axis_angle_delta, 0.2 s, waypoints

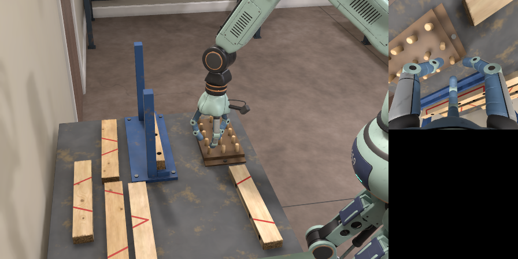R 473 -90 72, 7 10 -99, 76 63 12, 43, tips 0 -30 147, 26 15 147, -25 15 147. Base. Camera 548 1065 876, -2 -83 -56, -100 2 1

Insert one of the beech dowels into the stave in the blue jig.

position: 0.1 0.1 -0.2; gripper: 4.3; index: 0.0 0.0 0.0; middle: 0.0 0.0 0.0
